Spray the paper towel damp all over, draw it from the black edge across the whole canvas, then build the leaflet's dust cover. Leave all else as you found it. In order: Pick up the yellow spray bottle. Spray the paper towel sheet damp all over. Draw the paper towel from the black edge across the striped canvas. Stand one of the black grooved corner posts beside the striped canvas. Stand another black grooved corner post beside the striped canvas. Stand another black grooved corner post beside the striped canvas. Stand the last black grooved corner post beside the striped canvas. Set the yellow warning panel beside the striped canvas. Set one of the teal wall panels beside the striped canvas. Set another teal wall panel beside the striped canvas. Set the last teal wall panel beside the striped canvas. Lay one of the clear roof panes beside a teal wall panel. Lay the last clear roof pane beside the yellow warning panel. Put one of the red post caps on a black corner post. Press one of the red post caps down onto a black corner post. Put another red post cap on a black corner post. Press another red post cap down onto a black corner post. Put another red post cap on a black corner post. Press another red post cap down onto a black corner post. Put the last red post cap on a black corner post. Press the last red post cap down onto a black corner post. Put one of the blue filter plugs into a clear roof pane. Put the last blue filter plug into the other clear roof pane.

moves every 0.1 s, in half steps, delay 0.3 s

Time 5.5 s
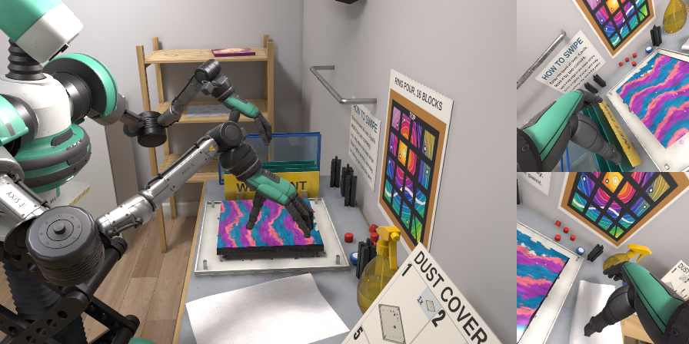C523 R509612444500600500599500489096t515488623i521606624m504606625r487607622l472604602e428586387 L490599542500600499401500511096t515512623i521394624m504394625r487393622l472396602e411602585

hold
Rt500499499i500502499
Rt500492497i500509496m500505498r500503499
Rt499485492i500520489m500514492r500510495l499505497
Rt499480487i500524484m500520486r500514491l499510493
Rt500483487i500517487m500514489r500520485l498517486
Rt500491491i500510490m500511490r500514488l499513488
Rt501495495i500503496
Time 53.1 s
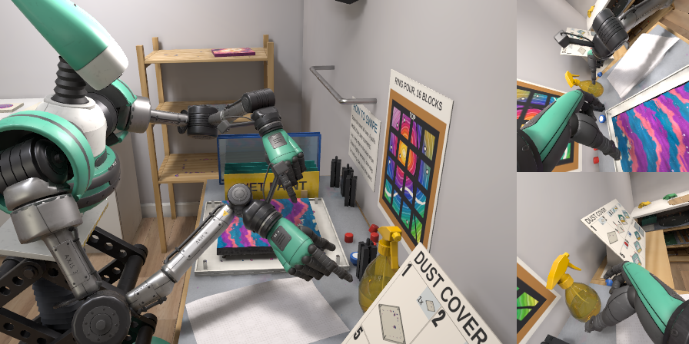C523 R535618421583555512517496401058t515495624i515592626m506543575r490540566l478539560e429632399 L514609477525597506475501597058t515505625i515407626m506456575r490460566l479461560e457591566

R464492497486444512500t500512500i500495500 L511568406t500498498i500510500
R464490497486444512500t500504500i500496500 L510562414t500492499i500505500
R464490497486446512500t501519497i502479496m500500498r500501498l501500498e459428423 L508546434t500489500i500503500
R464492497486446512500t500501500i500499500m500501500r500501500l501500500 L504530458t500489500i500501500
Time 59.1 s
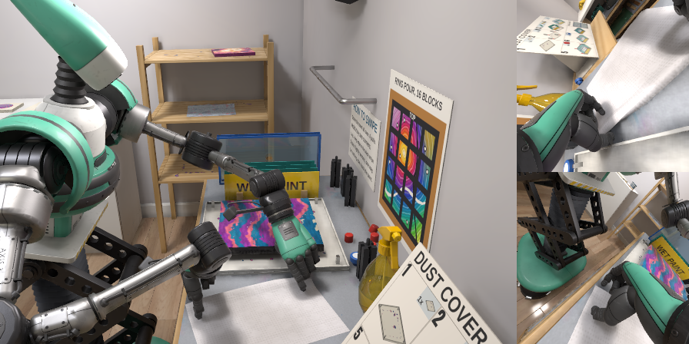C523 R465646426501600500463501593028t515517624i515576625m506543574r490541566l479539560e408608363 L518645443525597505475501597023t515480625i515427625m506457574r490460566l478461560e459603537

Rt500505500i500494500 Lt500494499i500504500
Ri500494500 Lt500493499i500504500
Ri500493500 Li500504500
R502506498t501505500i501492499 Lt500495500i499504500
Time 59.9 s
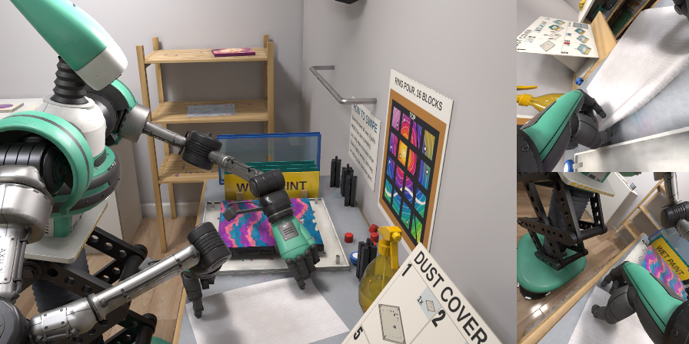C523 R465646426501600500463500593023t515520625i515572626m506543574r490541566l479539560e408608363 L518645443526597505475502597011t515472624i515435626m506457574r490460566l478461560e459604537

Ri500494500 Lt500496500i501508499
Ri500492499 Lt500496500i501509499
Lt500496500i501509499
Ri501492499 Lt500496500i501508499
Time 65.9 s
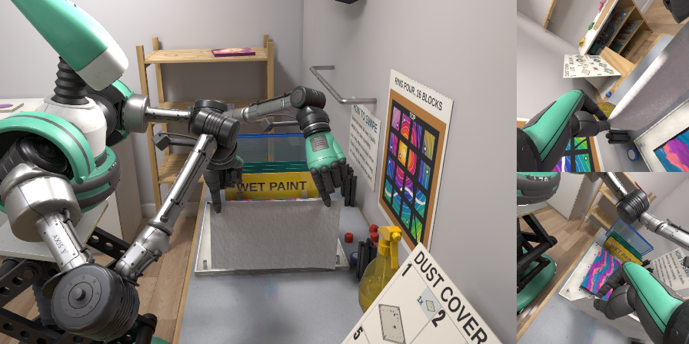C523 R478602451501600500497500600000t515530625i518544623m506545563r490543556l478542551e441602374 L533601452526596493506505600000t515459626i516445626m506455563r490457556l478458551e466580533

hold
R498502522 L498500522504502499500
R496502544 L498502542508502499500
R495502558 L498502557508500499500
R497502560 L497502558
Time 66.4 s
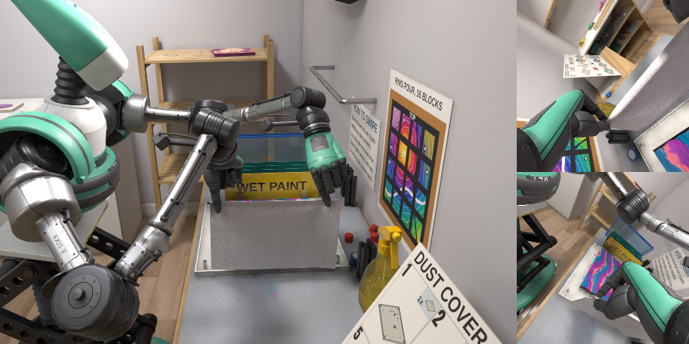C523 R478602451501600500497500600000t515530625i518544623m506545563r490543556l478542551e441602374 L533601452526596493506505600000t515459626i516445626m506455562r490457556l478458551e466580533

R497502558 L497502558
R496500556502500500500 L498502555
R496502552 L499504551
R497506548 L497506548500502502500e493506537
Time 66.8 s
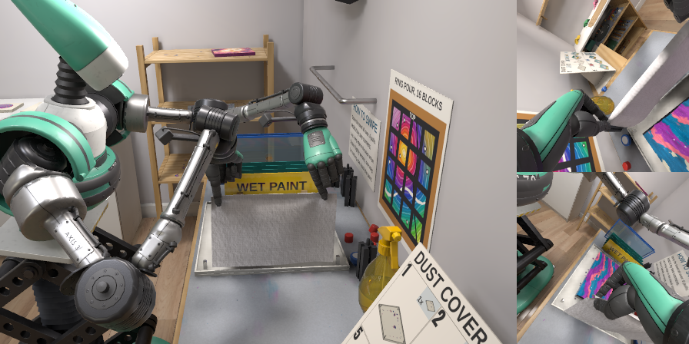C523 R477602462501600500497500600000t515530625i518544623m506545563r490543556l478542551e447603380 L533602462527596498507501600000t515459626i516445626m506455563r490457556l478458551e466581540

R496508544 L498506544e492504535
R497508540500498500500 L499508540
R497510536 L497512536
R498514534 L498516534
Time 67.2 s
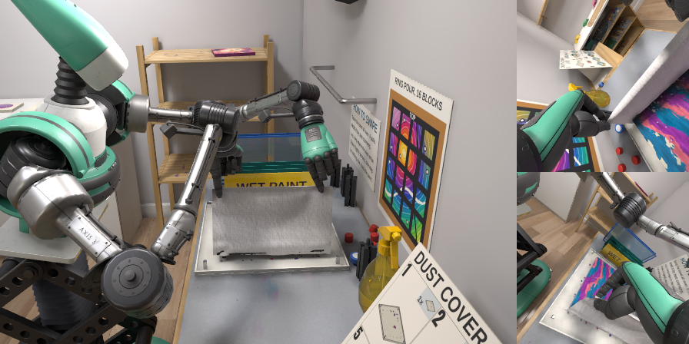C523 R477603473500600500497500600000t515530625i518544623m506545563r490543556l478542551e452604388 L532603473526596497507501600000t515459626i516445626m506455563r490457556l478458551e464584549

R498516532504500499500 L500516535
R498518532506500499500 L500518533
R497522530508500499500 L498520530
R497522528508502499500 L498520530
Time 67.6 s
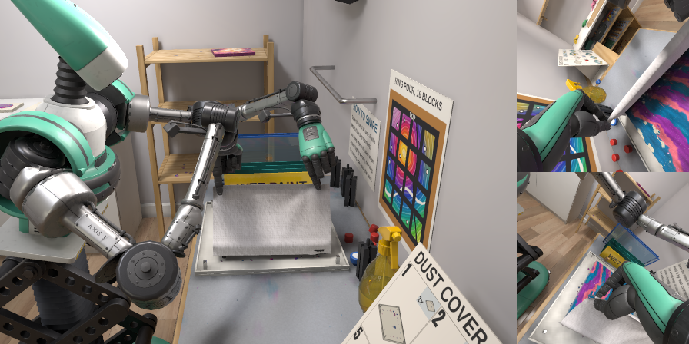C523 R476606482500600500496500600000t515530625i518544623m506545563r490543556l478542551e455606395 L532606482526596497508501600000t515459626i516445626m506455562r490457556l478458551e462586556

R497522526508500499500 L498524530
R497524526508500499500 L499524528
R499526526508500499500 L499526526
R498528524508500499500 L499526526
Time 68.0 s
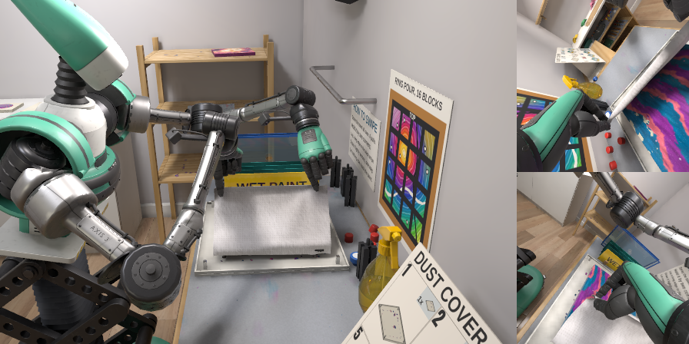C523 R476610488501600505496495600000t515530625i518544623m506545563r490543556l478542551e454609396 L532609488526596497508501600000t515459626i516445626m506455562r490457556l478458551e460589559

R498530524508500501500 L500528524
R498530522508500501500 L500530522
R498530522506500499500 L500530522
R498530520506500499500 L498530522
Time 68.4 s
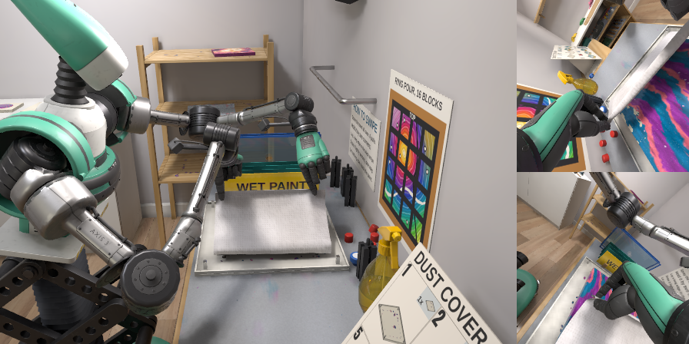C523 R476616493501599511496489599000t515530625i518544623m506545563r490543556l478542551e452613398 L532615494526596497507501600000t515459626i516445626m506455562r490457556l478458551e458592563

R498530520506500501500 L498530522
R498530520508500499500 L500530522
R498530522508500499500 L500530522
R498530520506502501500 L498528522
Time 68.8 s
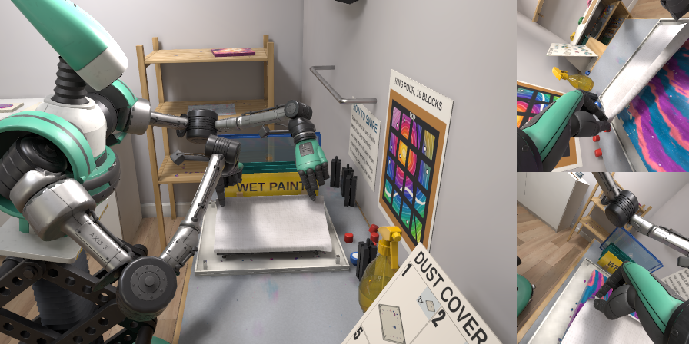C523 R476623499500599516496484599000t515530625i518544623m506545563r490543556l478542551e449617399 L532622499526596497507501600000t515459626i516445626m506455562r490457556l478458551e455596566

R498528522506502501500 L498528524
R497526526508500499500 L499526526
R498520532510500500500 L498520532e488500520
R497512536510500500500 L499512538
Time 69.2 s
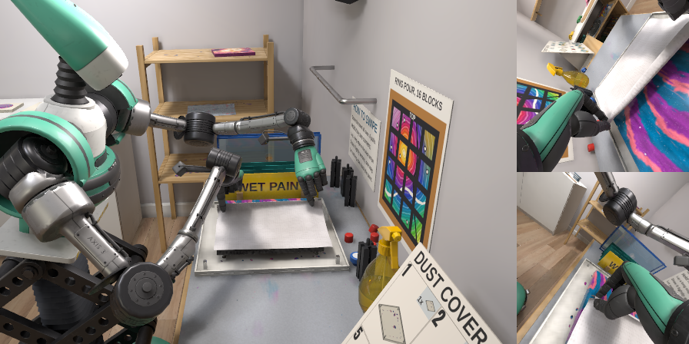C523 R476629503500598521497479598000t515530625i518544623m506545563r490543556l478542551e447621401 L532628504526596497507501600000t515459626i516445626m506455563r490457556l478458551e453598569

R497504540512500500500 L498504542
R497500540512500500500 L498500542
R497500540512500500500 L498498542502500498500
R497500540512500500500 L498500542
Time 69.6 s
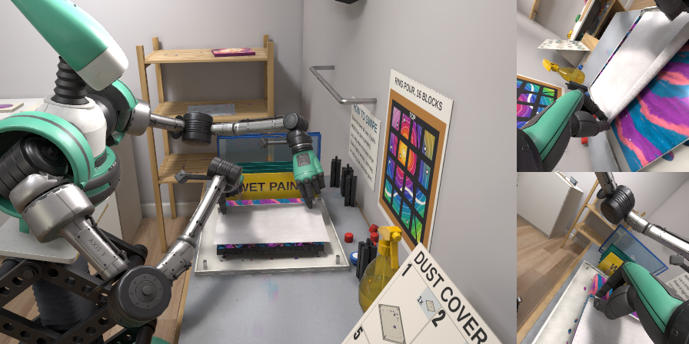C523 R475633509499596526496474596000t515530625i518544623m506545563r490543556l478542551e445623404 L532632509526596497507501600000t515459626i516445626m506455562r490457556l478458551e451598572

R497502540512500500500 L498500542504500499500
R497502540512500500500 L498500542506500501500
R497500540514500501500 L499500540508500499500t501486495i503517494
R497500540514502501500 L499500540508500499500
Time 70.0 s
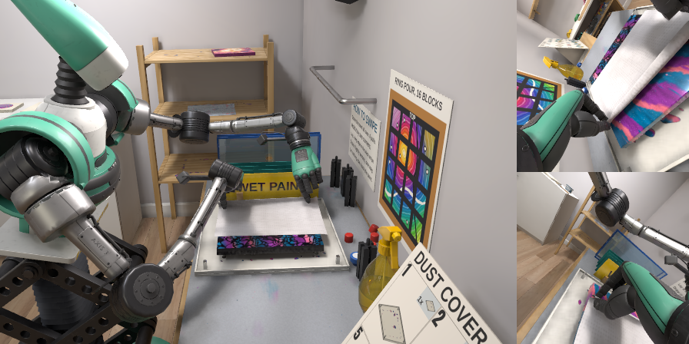C523 R475633518499594535496465594000t515530625i518544623m506545563r490543556l478542551e445626409 L532632518527596498507500600000t515459626i516445626m506455562r490457556l478458551e448598576

R497500540513502498500 L498500542508500499500i503516494
R497502540513500498500 L498500542508500499500t501484495i503518494
R496500542512500500500 L498500542508500499500t501482494i503520492
R499500540512500500500 L499500540508500501500t500487496i502516495
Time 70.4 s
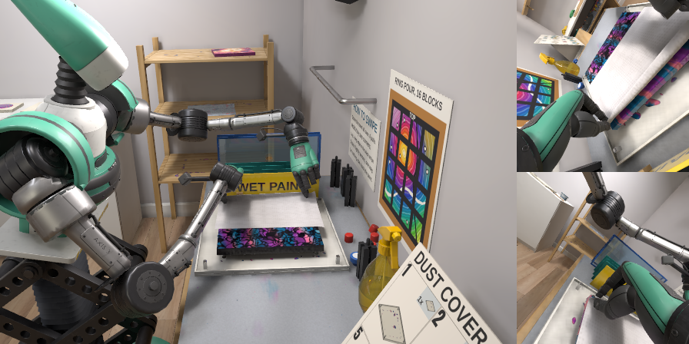C523 R474634527499590543497457590000t515530625i518544623m506545563r490543556l478542551e443628414 L531633527527596502507495600000t515459626i516446626m506455562r490457556l478458551e446597579

R499498540512500500500 L499498540506500501500
R497494538512500500500 L499494538506500501500
R497478526510500502500 L499482526506500501500
R497462514506500503500 L499468514t501486495i503517494
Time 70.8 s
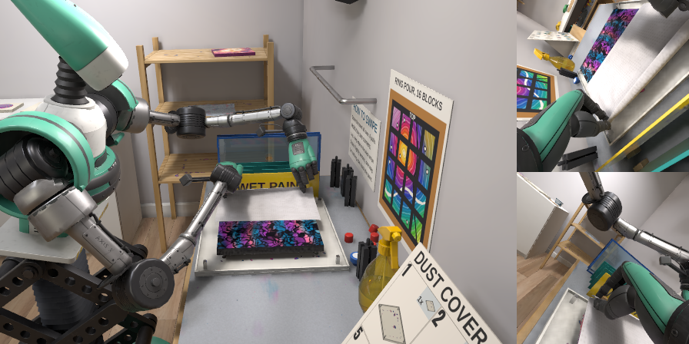C523 R474634536499586551496449586000t515530625i518543623m506545563r490543556l478542551e442630420 L531633536527596508507490599000t516459626i518445627m506455563r490457556l478458551e445596581

R499454506503500505500 L499460506502500502500t501484494i503520493
R499454504501500504500 L501460504501500504500t502482494i504521492
R499454504501502504500e522482504 L501460504501500504500t500479492i501523490
R501456508e529474499 L501464508501498504500t499484495i496514495
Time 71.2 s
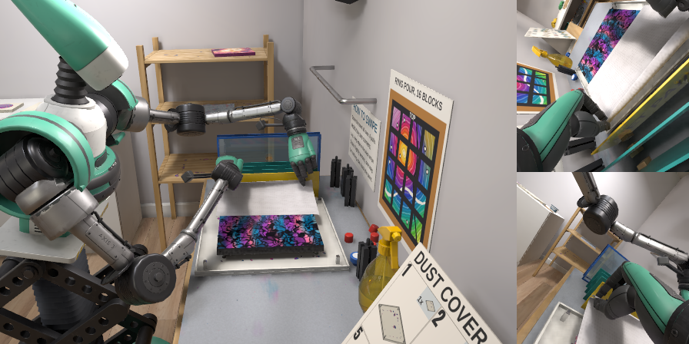C523 R474628542498582557497443582000t515530625i518543623m506545563r490543556l478542551e443629425 L531628543527596511508486599000t515459626i517445627m506455562r490457556l478458551e445593583

R498468520506500503500e521482508 L499472518504500503500t502485495
R496482532510500502500 L498482530506500501500t503483494i503518493
R497490538512500500500 L499492540506500499500t503481493i503520492
R499494540512500500500 L498494542506500499500t503479493i503522491e494484513
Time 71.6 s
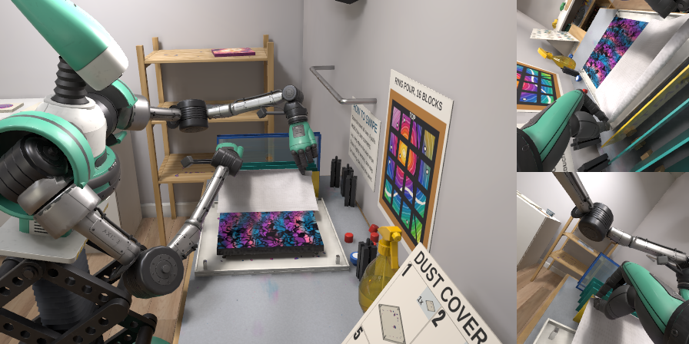C523 R474619544496582557499442582000t515530625i518543623m506545563r490543556l478542551e448625426 L531621544524596512507485599000t513459626i517447626m506455562r490457556l478458551e447589582

R496494542 L498494542508500499500t504477492i504524490
R496494542 L498492542508500499500t504475490i505525488
R496492544e513482529 L499494540508500499500
R496490542e523472520 L499488540506500499500
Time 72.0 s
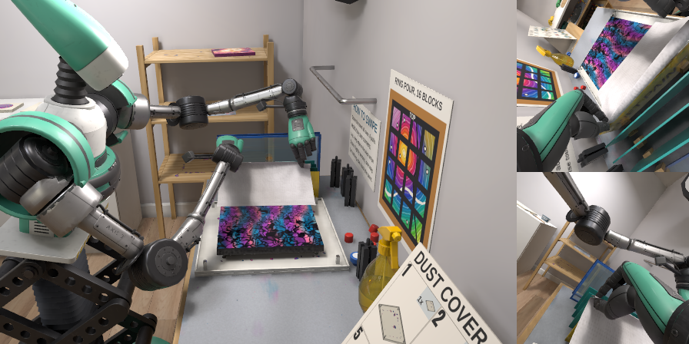C523 R474617551495577563500437577000t515530625i518543623m506545563r490543556l478542551e447626431 L531619551524596516508482598000t513459626i516447626m506455562r490457556l478458551e446587584

R497472528503500496500e533464510 L499468528505500497500
R498452512501500494500e537458497 L500444512i505526488
R498438498e545448488 L498426498501500496500
R498428491501502496500e541448485 L500416488499500494500
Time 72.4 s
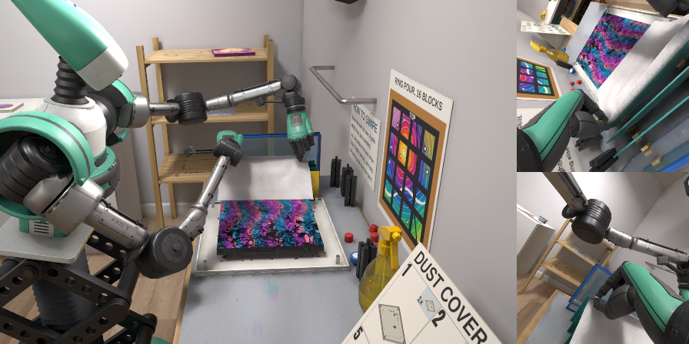C523 R473616560495577564500436577000t515530625i518543623m506545563r490543556l478542551e450622437 L531617560524595521508476597000t513458625i516446626m506455562r490457556l478458551e445585586

R499422486 L501414482
R499420482500500498500 L500414480498500498500
R499432484 L499428482496500499500
R498450487 L501448486
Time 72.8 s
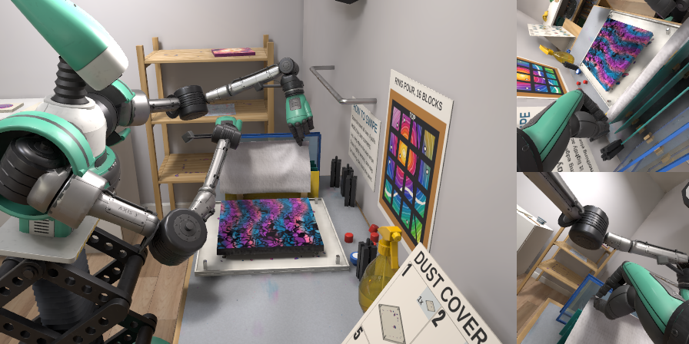C523 R473603561498576564498436576000t515530625i518543623m506545563r490543556l478542551e459612436 L530604561527594522507475597000t513458625i516446626m506455562r490457556l478458551e446580586

R499468494 L501468492
R501482496 L501482496
hold
hold
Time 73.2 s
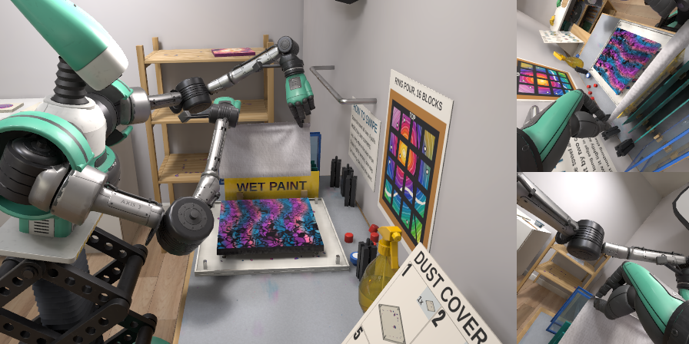C523 R473590558499576565497435576000t515530625i518543623m506545563r490543556l478542551e462606435 L530589558528594520507477597000t513458625i516446626m506455562r490457556l478458551e449574583

R498500500 Lt504479492i504523490
Lt503485495i503518493
Lt503487496i503516495
hold
Lt503485495i503518493
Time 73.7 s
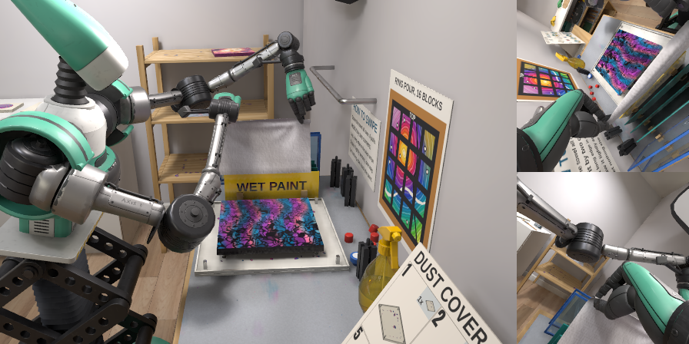C523 R473587557498576565497435576000t515530625i518543623m506545563r490543556l478542551e463605435 L530587558528594520507477597000t513458625i517446626m506455562r490457556l478458551e450573582

Lt502487496i501515495
hold
hold
hold
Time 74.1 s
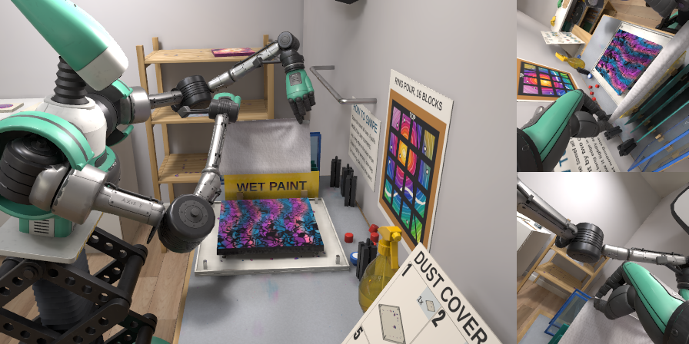C523 R473587557498576565497435576000t515530625i518543623m506545563r490543556l478542551e463605435 L530587558528594521507477597000t514459626i518446626m506455562r490457556l478458551e450573582

hold
hold
hold
hold
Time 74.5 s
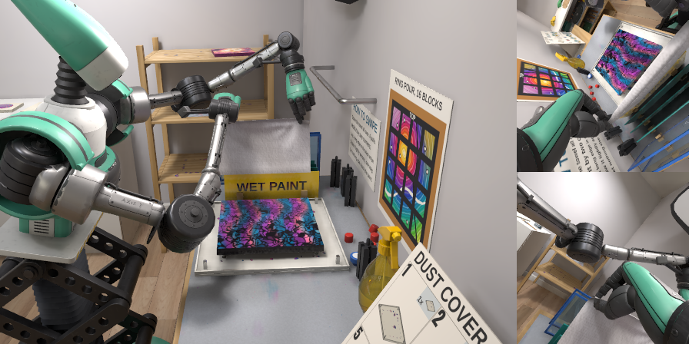C523 R473587557498576565497435576000t515530625i518543623m506545563r490543556l478542551e463605435 L530587558528594521507477597000t515459626i520447626m506455562r490457556l478458551e450573582

R498498469 L498498469494500501500
R498498435498500500500 L497498436490502500500
R498500410494500499500 L496498412486502501500
R496500402492500501500 L496498402484500501500e511512486
R496500400492500501500 L496500400482500501500
R496498400490498500500 L496498402482500501500t501485495i499516494
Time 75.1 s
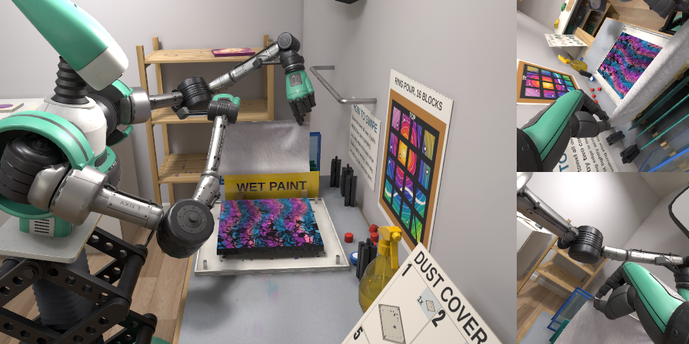C523 R473587551499577564497436577000t515530625i518543623m506545563r490543556l478542551e463606429 L530587552528595517507480598000t515459626i520447626m506455562r490457556l478458551e450574581

R496498400490498500500 L494498399482500501500t501486495i499515494
R496498398490500500500 L494500399484500501500
R496500398490500500500 L496500400490500500500
R496500398490498500500 L496500398
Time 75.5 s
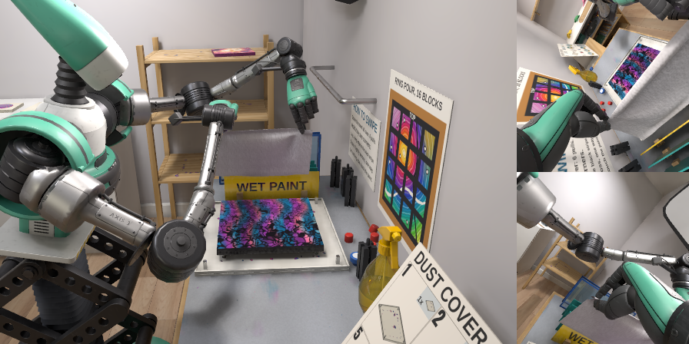C523 R472587530499580560497440580000t515530625i518543623m506545563r490543556l478542551e461608413 L529587530527596505508493599000t514459626i518447626m506455562r490457556l478458551e453577577

R496498398490498500500e464486418 L495500397t503486496e524494458
R496498398490500500500e460484419 L495500397e522492455
R496498398492500501500e453484422 L494498399e524492449
R496500398492498501500 L496498398e522492445
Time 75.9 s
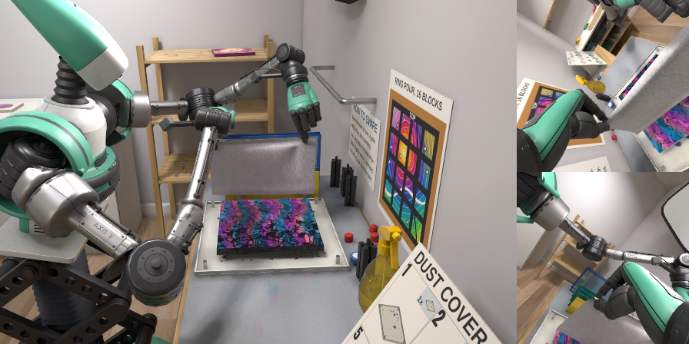C523 R471587506499584554497446584000t515530625i518543623m506545563r490543556l478542551e453606391 L527587506526596498508500600000t513460625i516447626m506455562r490457556l478458551e458580568

R496500398490498500500 L496498398
R496498398490500500500 L495500397
R496498398490500500500 L494500399
R498498398490500500500 L496500400
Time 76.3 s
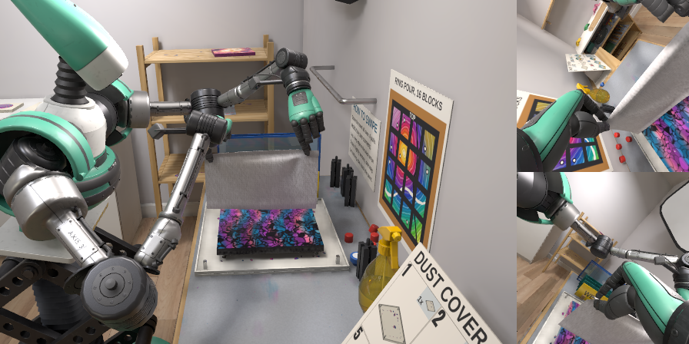C523 R471587487500587549497451587000t515530625i518543623m506545563r490543556l478542551e445604379 L526587487526597498507500600000t513459625i516446626m506455562r490457556l478458551e462578559

R498500398490498500500 L496498400496500499500
R498502398492498501500 L496500402492500501500
R498506400492498501500 L495506406482498501500t503484495i503517494
R500510402494498501500 L498512412474498499500t503482494i503519493e498520465
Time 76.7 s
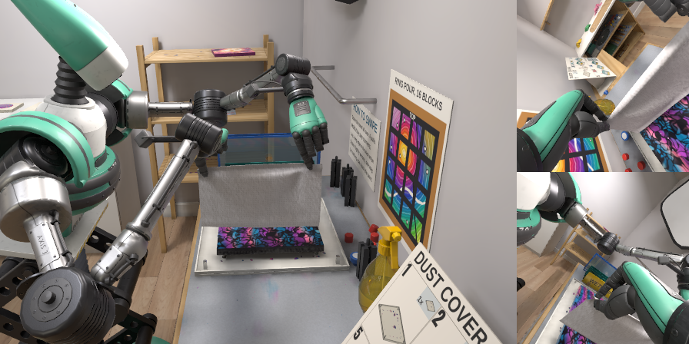C523 R470587463500591542497458591000t515530625i518544623m506545563r490543556l478542551e428597364 L525587463526597498508500600000t513459625i516446626m506455562r490457556l478458551e466575541

R501516407496496501500 L498520422471496501500t504480493i504521492e496530477
R502524411498494502500 L499524429471494501500t503477492i502522491e497528485
R503530415500492502500 L500530435474494499500t502475490i500523489e498528491
R505532420500492500500 L501530441476494498500t504474490i504524489e497522495
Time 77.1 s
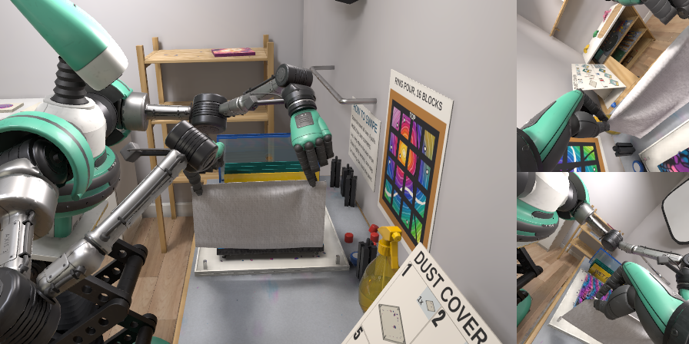C523 R469589445500592538496462592000t515530625i518544623m506545563r490543556l478542551e417593358 L524588445525596487507512599000t514460626i518447626m506455562r490457556l478458551e466577533

R504534421500492500500 L500534445476492500500e496518497
R504534425498492500500 L502534447476492500500e496512497
R503538429498492500500 L501538449478492498500e499510496
R504542434498494502500 L500542453480492498500e499510494
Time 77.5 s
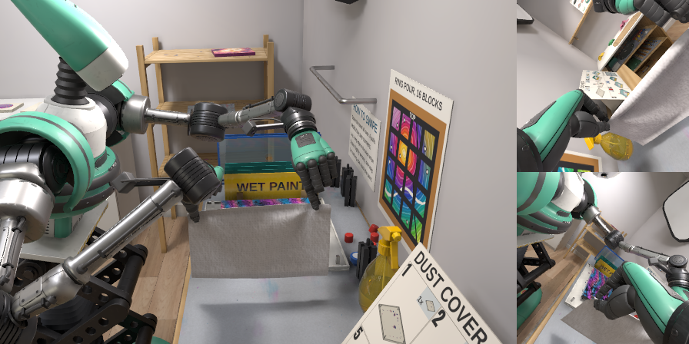C523 R470595425498592538491462592000t515530625i518544623m506545563r490543556l478542551e408601359 L524595429525592469502532595000t513459626i517447626m506455562r490457556l478458551e465582530

R505546450500494502500 L500544465486494499500t504478492i504522491e497510493
R504548468 L502548480492496499500t504480493i504520492e497510495
R501550486 L501548494t503486496i502514495e498510502
R500548498 L500546502e499510506
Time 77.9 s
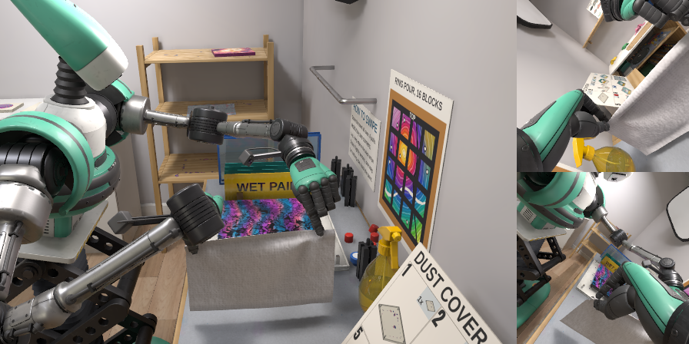C523 R470602413496593537487462592000t514530625i518544623m506545563r490543556l478542551e406603360 L524601419527587458497544590000t513460626i516447626m506455562r490457556l478458551e465584529

R501546508 L500544510e499512508
R499546516 L499546516504500501500e498516512
R498544524 L500544524508500501500e499512514
R498544532 L498544530510500500500
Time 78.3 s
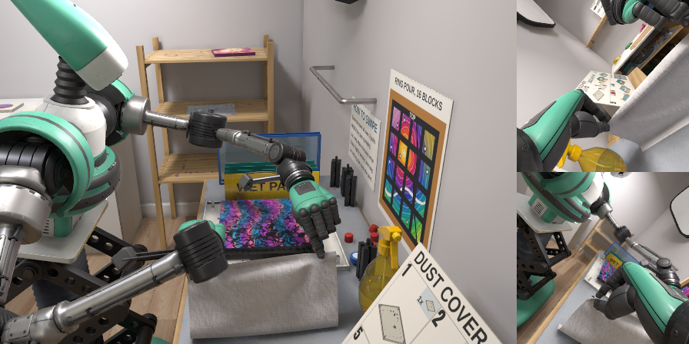C523 R471614409495593537485462591000t514530625i518544623m506545563r490543556l478542551e403608362 L524613416528585455496548588000t513460626i516448626m506455562r490457556l478458551e465586529

R499540536 L500538535512500500500
R497540538 L497540536512500502500
R497540538 L499538536512500502500
R497540538 L497540536514500501500
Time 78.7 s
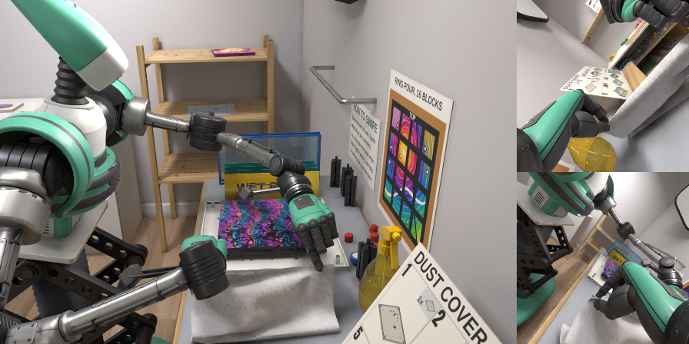C523 R470622413495593537485462591000t514530625i518544623m506545563r490543556l478542551e402610363 L524621420528587459495544590000t513460626i516448626m506455562r490457556l478458551e464588532

R497538536 L497538536514500501500
R497536536 L499534536512500500500
R499532538 L499532536512500502500
R499528538 L499528536514500503500
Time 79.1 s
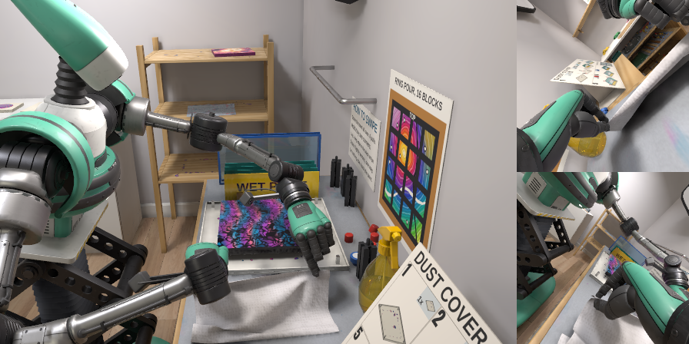C523 R470631421495593537485463592000t514530625i518544623m506545563r490543556l478542551e401614365 L523630428527590467495535593000t512460626i516448626m506455562r490457556l478458551e464590536

R499526538 L499526536514500501500e501490516
R497526538 L497524536512500500500e501490516
R497524536 L498524534512500500500e499494516
R498522532 L498522532512500502500e500496512
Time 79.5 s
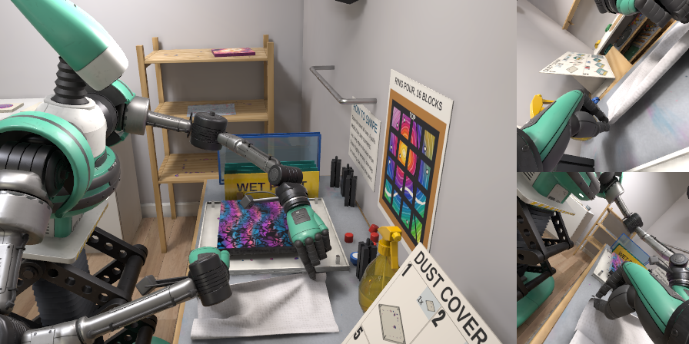C523 R470639430494593537485463592000t514530625i518544623m506545563r490543556l478542551e401618368 L523638437526594477495525597000t512460626i516448626m506455562r490457556l478458551e464589541

R498514520 L501514518
L501504506
hold
hold
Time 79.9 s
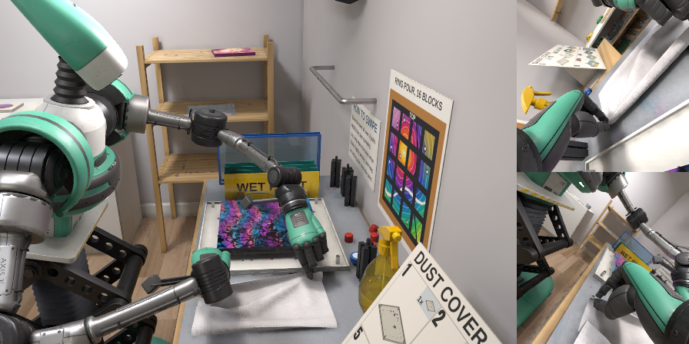C523 R469644436495593537485463592000t514530625i518544623m506545563r490543556l478542551e402620370 L523642444526595484495518598000t512460626i516448626m506455562r490457556l478458551e464589544

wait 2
Rt502520493i502487493m500499501r500500501 Lt503488496i502511496m500501501r500500501
Rt501511496i500501499m500499505r500498503l501499503 Lt503498498i500501499m500501505r500501504l501501503
Rt501501499i498517502m500500506r500499505l501497505 Lt503509499i499490500m500501508r500502508l501503505
Rt501496500i497522502m500499508r500498505l500498504 Lt503512499i498482501m500499508r500501506l500502504
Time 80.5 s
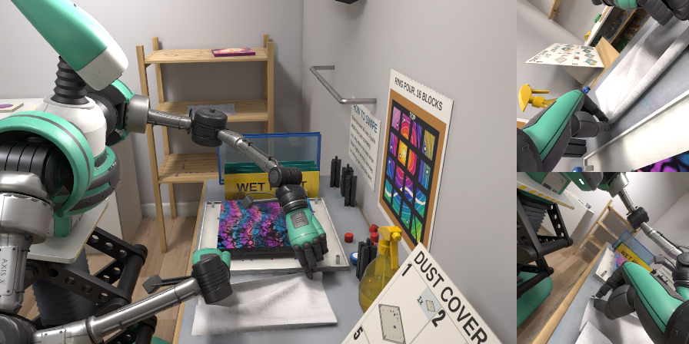C523 R470644437495593537485462592000t514530625i518544623m506545563r490543556l478542551e402620371 L523643445526595485495517598000t512460626i516448626m506455563r490457556l478458551e464589544

Ri497521502m500499507r500499504 Lt502512499i499484499m500500506
Rt500495501i499510501m500499504r500500502l500500502 Lt500507499i499492499m500501504r500500502l500500502
Ri499503500m500500502r500500502 Lt500502500r500500502
Rm500500501r500500502l501500502
